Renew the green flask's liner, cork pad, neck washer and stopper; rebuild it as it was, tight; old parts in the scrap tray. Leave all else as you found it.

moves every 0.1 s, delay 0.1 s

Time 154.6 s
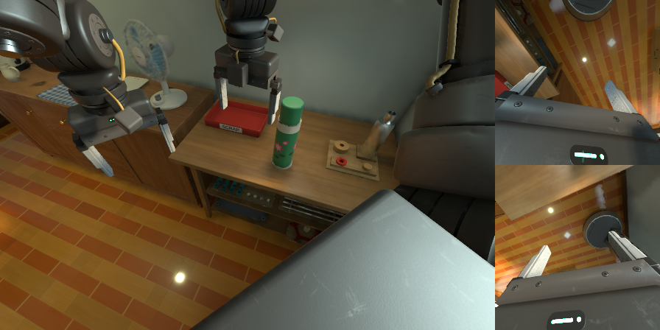C550 R500568345499600500589501455110e562489342 L448576315500600500416500445110e429478259

B564499474
B565498471
B562498472
B558499476
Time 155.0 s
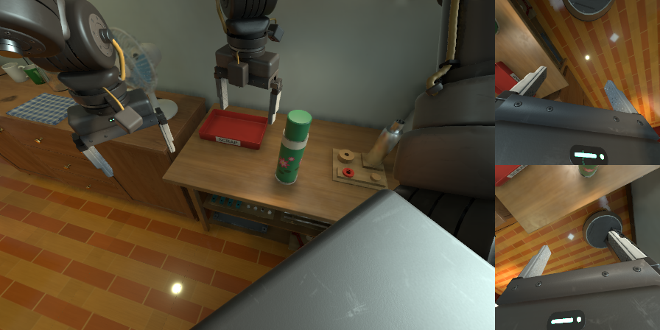C550 R501568345500600500589500455110e563489341 L448576315500600500416500445110e430477258

B550499480
B540499482
B528500487
R502498496 B515500495
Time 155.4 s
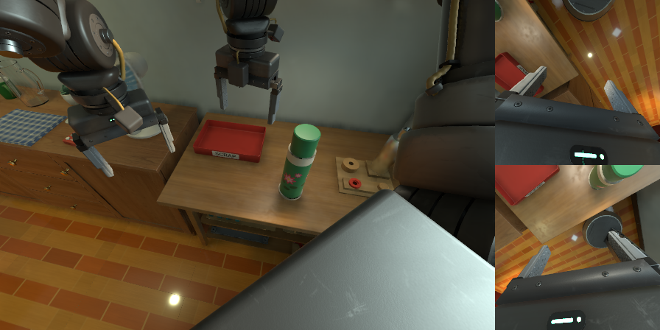C550 R501569344500600499589500455110e563489339 L448576315500600500416500445110e431477255

B506500494
B504500486
B507500472
L501500502 B511499458
